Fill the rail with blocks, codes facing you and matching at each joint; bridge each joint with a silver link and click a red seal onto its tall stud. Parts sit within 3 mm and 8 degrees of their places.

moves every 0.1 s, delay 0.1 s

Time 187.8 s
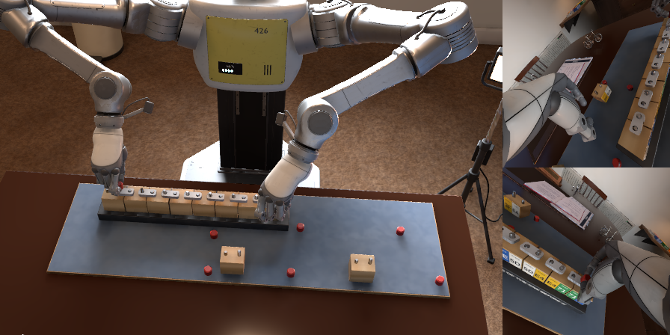C546 R424753477499600496493496400005t517536622i518565623m507548568r488546561e358678558 L515743451500600500563500578015t516471622i517427623m507453580r489457571e606668514

Rt499505499
R501501501t499505499
Rt499505499
Rt499505498
Rt499505498
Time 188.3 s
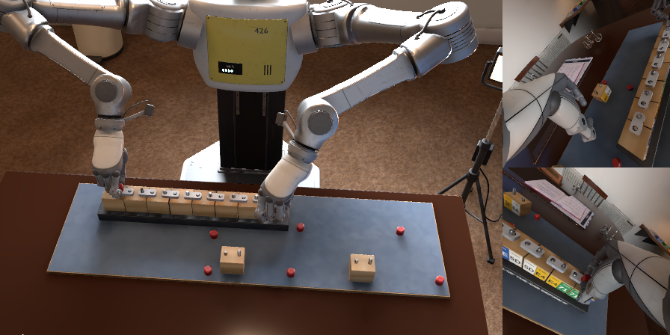C546 R424754477499600496493496400005t517536622i518565623m507548568r488546561e358680558 L515743451500600500563500578015t516471622i517427623m507453580r489457571e606668514

Rt499505498
R500499501t500503499i501497499
R500498501t500500501i500499500
Rt500499500i500501500
Rt500499500
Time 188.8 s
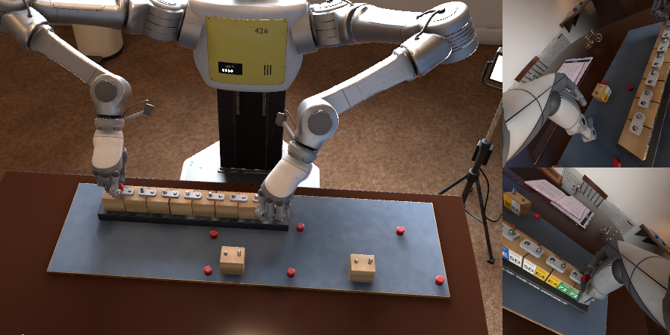C546 R424754477499600496493496400006t517535622i519566624m507548568r488546561e358680558 L515743451500600500563500578015t516471622i517427623m507453580r489457571e606668514

Ri500501500
Rt500499500i500501500
R501498501t499495500i499505500m500500501
R501497501t499494500i499506500m500499506r500498505
R502489499t499496500i499504500m500498508r501499506
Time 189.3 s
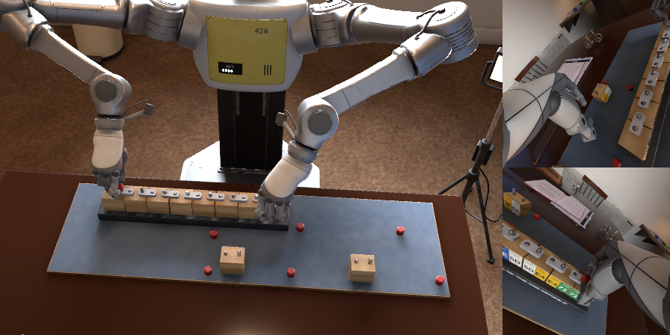C546 R424754477499600496493496400011t517532622i518570624m507548568r488546561e358679558 L515743451500600500563500578015t516471622i517427623m507453580r489457571e606668514

R506476496500499500500m500498508r501499506
R515471489500495500500m500500506r501499506
R526476480500490500500m500501504
R535485472500487500500r500499504e521488468
R539495468499486500500m500500502e525492462
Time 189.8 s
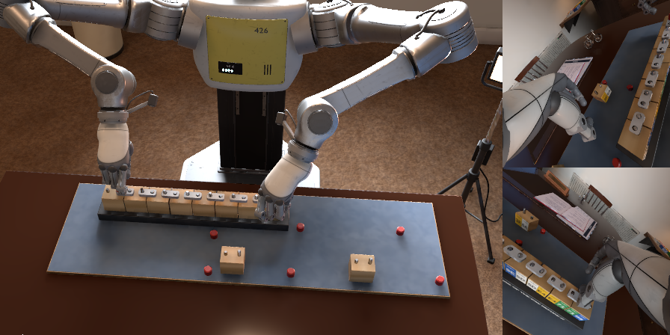C546 R432743470500600496503496400014t516529622i518572624m507547579r490544570e361675555 L515742451500600500563500578015t516471622i517427623m507453580r489457571e606668514

R540503468499486500500
R539509469499485500500
R538511469499485500500
R538513470499486499500
R538515470499486499500e530509465
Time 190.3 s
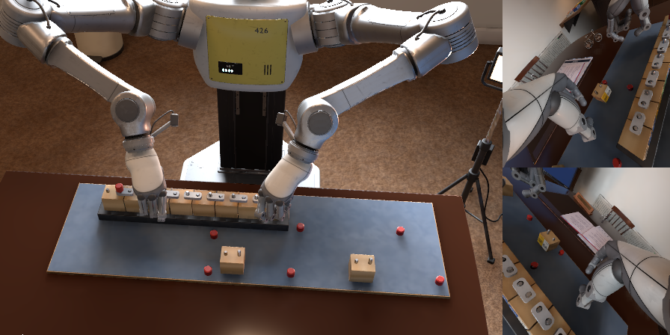C546 R453747453501600496530496405014t516529622i518572624m507547580r489544571e375674535 L515743451500600500563500578015t516471622i517427623m507453580r489457571e606668514

R537516469499486499500
R536515470499487499500
R536513471499487500500
R531509475499488500500
R524504481499491499500
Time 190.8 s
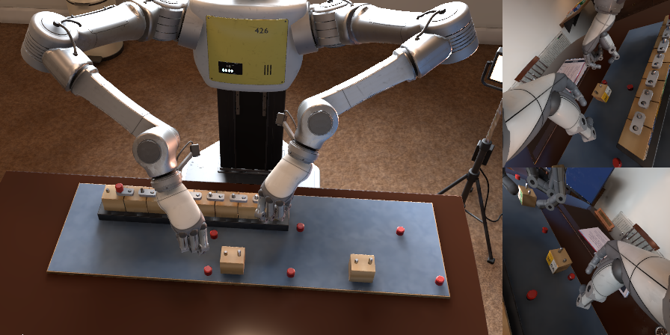C546 R473754436502600497553496415014t516529622i518572624m507547580r489544571e392678517 L515743451500600500563500578015t516471622i517427623m507453580r489457571e606668514

R514501489499495499500
R505500496
R500499500
hold
hold
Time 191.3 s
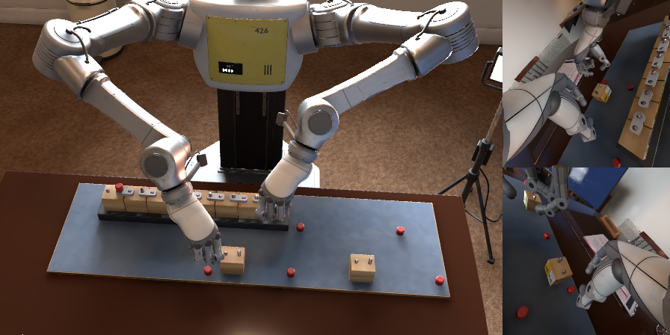C546 R478755432503600496558495419014t516529622i518572624m507547580r489544571e399680513 L515743451500600500563500578015t516471622i517427623m507453580r489457571e606668514

hold
hold
R498500501
hold
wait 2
R500511502e504506496
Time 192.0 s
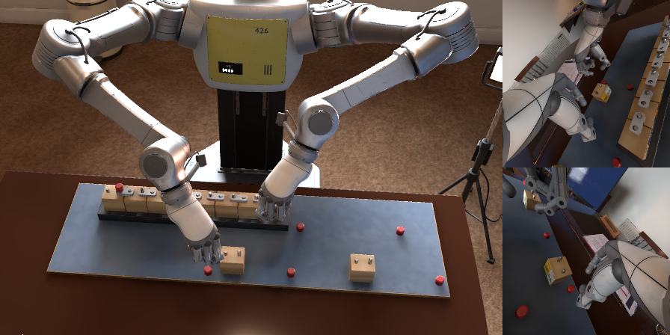C546 R478755432503600496558495419014t516529622i518572624m507547580r489544571e399680513 L515743451500600500563500578015t516471622i517427623m507453580r489457571e606668514

R500524502e503514494
R500534501500499500500
R500536501
R499530501
R499520501
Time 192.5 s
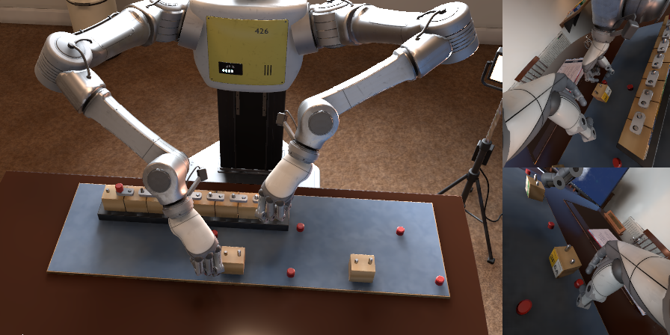C546 R478768432503600497559496419014t516529622i518572624m507547580r489544571e399688510 L515743451500600500563500578015t516471622i517427623m507453580r489457571e606668514

R500509502
hold
Rt500499501
hold
Rt500501501i500498500
Rt501504501i501495500
hold
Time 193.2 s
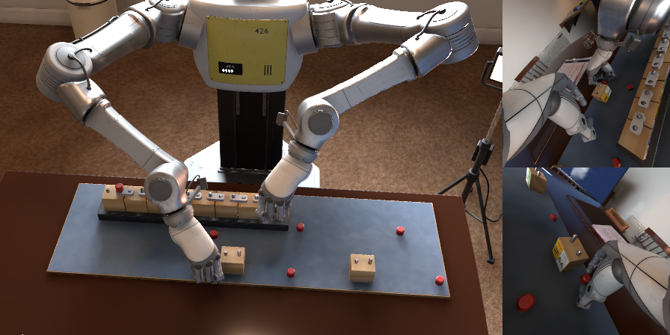C546 R477773432503600496559495419014t516529622i518572624m507547580r489544572e398692509 L515743451500600500563500578015t516471622i517427623m507453580r489457571e606668514

R501501501t501504500i501495500
Rt501505500i501495500
Ri500495500
Rt501504500i500495500
Rt500501500i500499500
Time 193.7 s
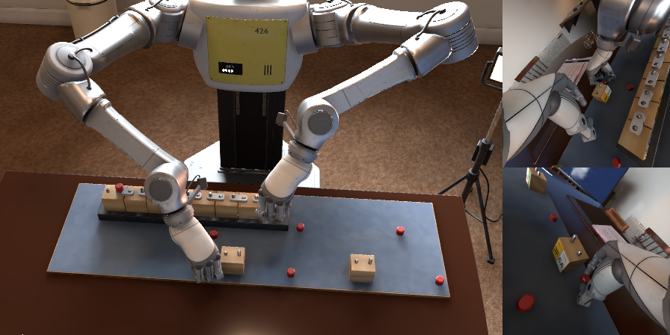C546 R478773432503600496559495419007t517533622i519565624m507547580r489544571e399692509 L515743451500600500563500578015t516471622i517427623m507453580r489457571e606668514

Rt500503499i500497498m500500499r500500499
Rt500506498i501495497m500500496r500500497
R500497502t500505498
R500492502t500505499m500500496r500500497
R500487501t500504499i501496499m500500497r500500497
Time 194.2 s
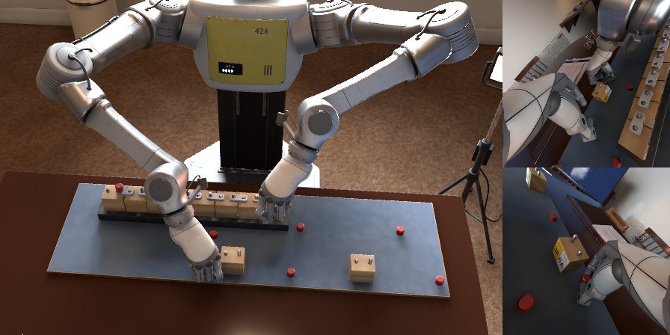C546 R478773432503600496559495419005t517534622i519564623m507547577r489544569e398692509 L515743451500600500563500578015t516471622i517427623m507453580r489457571e606668514

R499484502t500502500i500498500m500500497r500500497e503486502
R494481508t500502500m500500497r500500497
R486479516t500502500r500501498
R477478524
R471479531
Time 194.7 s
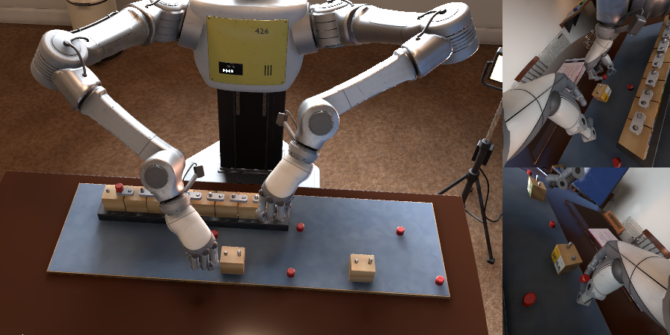C546 R475765435503600496559495419006t517534622i519564624m507547573r489544565e395685513 L515743451499600500563500578015t516471622i517427623m507453580r489457571e606668514

R468480535
R467482537t500504499i501497499
R467484537t500504499i501496498m500501499r500501499e471485534
R467484536t500505499i501495498m500501498r500501498
R467485537t500505498
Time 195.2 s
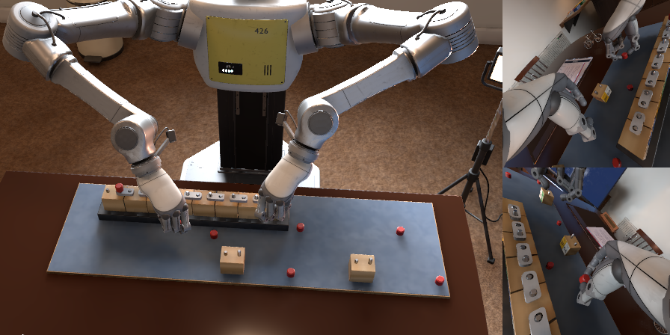C546 R458755453503600495559494419005t517534622i519564624m507547572r489545564e377678530 L515743451500600500563500578015t516471622i517427623m507453580r489457571e606668514

R467486537t500505498m500501497r499501498
R467489536t500506498i501495498r499501498
R470492532t500506499
R478499525
R486504517
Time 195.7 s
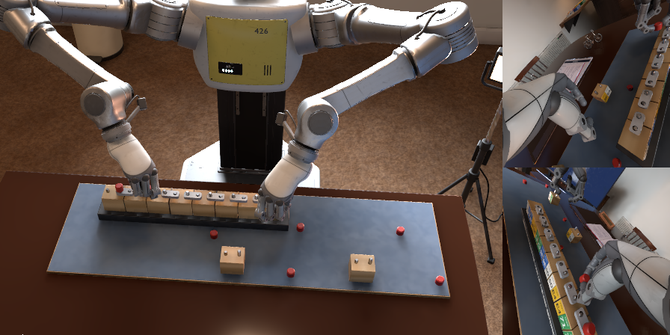C546 R441748471503600495559494419005t517535622i519564623m507549569r489547561e362675553 L515742451500600500563500578015t516471622i517427623m507453580r489457571e606669514

R493504508t500504498
R498501503t500503499i500497499m500499501r500499501
Rt500502499m500499502r501499502
Rt500503499m500499503r501499503
Rt499503499m500500503
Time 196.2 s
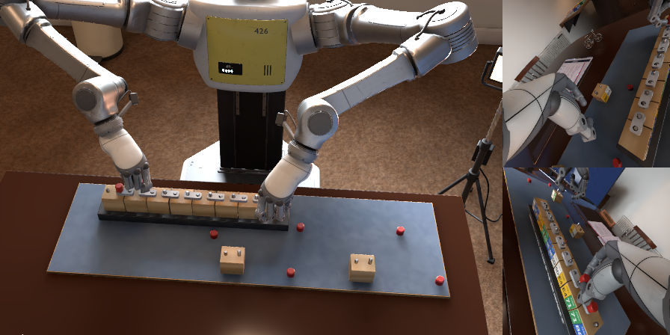C546 R437750475503600496559495419005t517534622i519564624m507548569r489546562e359676558 L515743451500600500563500578015t516471622i517427623m507453580r489457571e606669514

hold
hold
R501499500t500503499m500500501r500499501
hold
R501499501
hold
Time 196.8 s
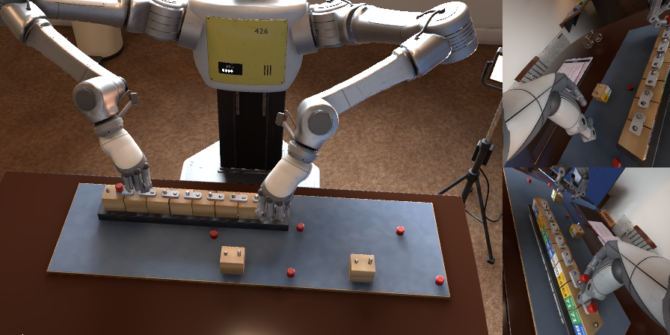C546 R437750475503600496559495419006t517534622i519564624m507548573r489544565e360675557 L515743451500600500563500578015t516471622i517427623m507453580r489457571e606669514

hold
R501502500
R501504500
R500506500
R500507501t499503500e502501495
R501507501
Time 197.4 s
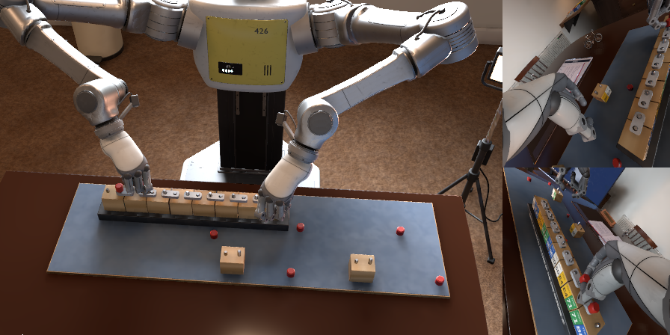C546 R437751475503600496559495419006t517534622i519564624m507548573r489544565e359676557 L515743451500600500563500578015t516471622i517427623m507453580r489457571e606669514

R501506501t499503499
R501504501t499503499
Rt499503499
R500500501t499503499
Rt499503499
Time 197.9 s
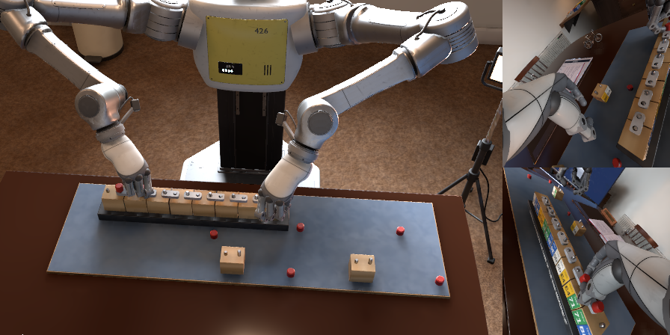C546 R437754475503600496559495419005t517534622i519564624m507548573r489544565e360677556 L515743451500600500563500578015t516471622i517427623m507453580r489457571e606668514

Rt499502499i500498499 L498500502500501500500
Rt500501500i500499500 L488502503500508500500
R500499501t500499500i500501500 L475506506499517501500
L461513508499526501500e475505482
Rt500499500i500501500 L452520510499532502500
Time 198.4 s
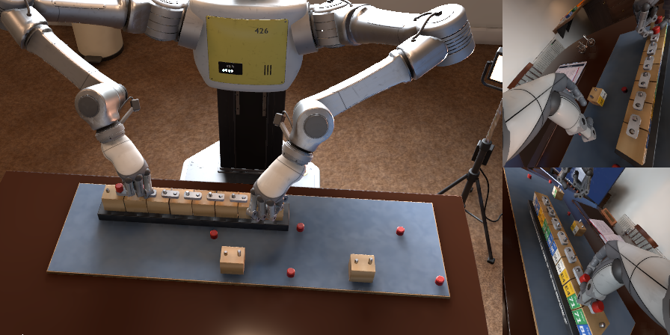C546 R437754475503600496559495419006t517534622i518565624m507548573r489544565e360677556 L509744452499600500572501569015t516471622i517427623m507453580r489457571e603669512

R501499500t500499500i500501500 L448523510499534502500
Rt499497500i499503500 L451522509499532502500
R501497501t499494500i499508499m500500502r500500502 L461514508499526502500
R500494502i499507500m500499505r500499504 L473506507499519502500
R495484502t499497500m499499505r500499505 L487501505499510502500
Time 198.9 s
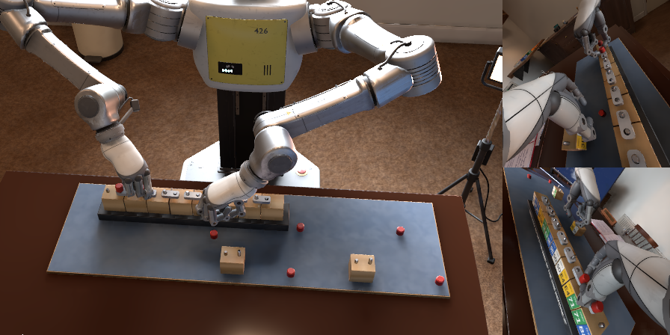C546 R437754475503600496559495419011t516530622i518569624m507548573r489544565e360677556 L484755456497600500598503520015t516471622i517427623m507453580r489457571e586681499

R487474503t500500501m499500505r500499504 L496500503500504501500
R474471504
R463473504501500501500
R456478504m500500501r500500501
R454482505501500501500
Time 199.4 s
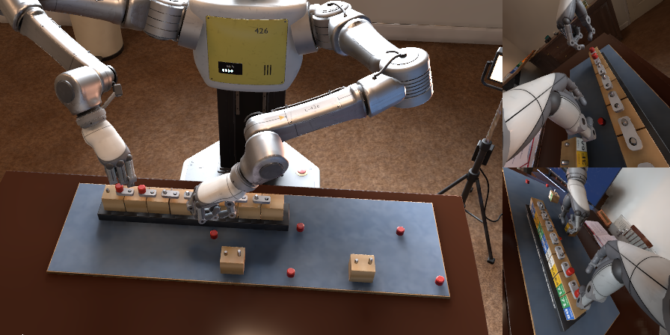C546 R426743476503600496559495419016t516528623i517574624m506547580r490543570e357673567 L480755457495600500599505510015t516471622i517427623m507453580r489457571e584685497

R453485505502500502500
R453485505
R452486505e496502518
R452487505501500501500
R454489505
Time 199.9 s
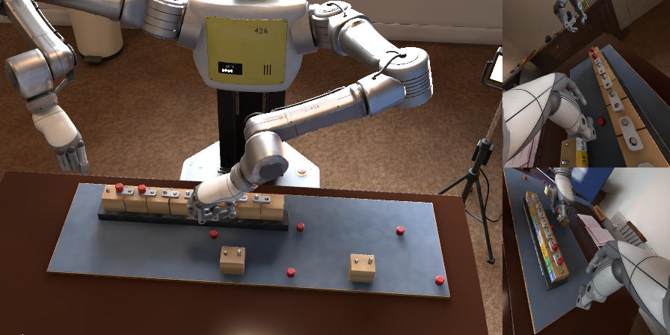C546 R400735478502600498559497419016t516528623i517574624m506547580r489543571e353675581 L480755457495600500599505510015t516471622i517427623m507453580r489457571e584685497

R457492505502500502500
R466494504
R477497502
R488499502
hold
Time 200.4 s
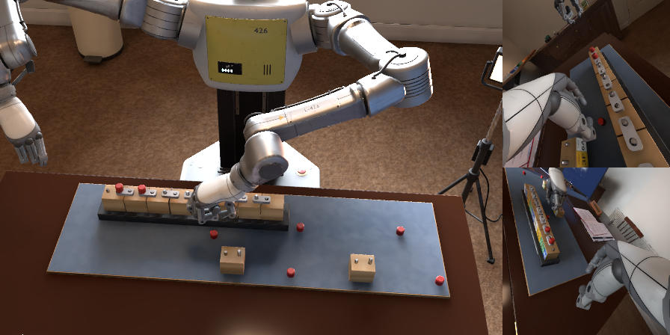C546 R380731480501600500559499419016t516528623i517574624m506547580r489543571e351677586 L480755457495600500599505510015t516471622i517427623m507453580r489457571e584685497

R501498501
hold
hold
hold
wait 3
L501511501e497504498
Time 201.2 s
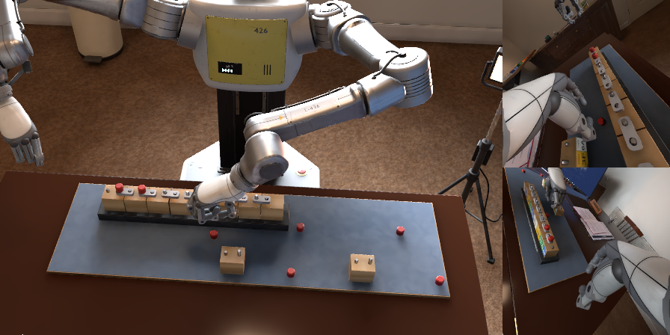C546 R379731481500600500559500419016t516528623i517574624m506547580r489543571e351678586 L480755457495600500599505510015t516471622i517427623m507453580r489457571e584685497

L501524501e495510496
L501533501e496516495
L501536501e495519494
L501529501
L501520501
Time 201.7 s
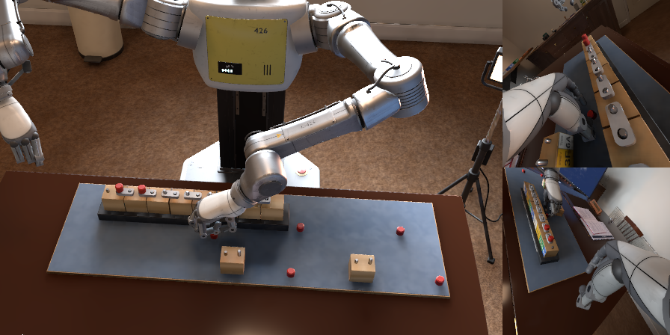C546 R379731480500600500559500419016t516528623i517574624m506547580r489543571e351678586 L480770457495600500599504510015t516471622i517427623m507453580r489457571e582690495

L501509501
hold
Lt500501501
Lt500498500i501504499m500500499r500500499
Lt500495499i501507498m500500496r500500497
Lt500494499
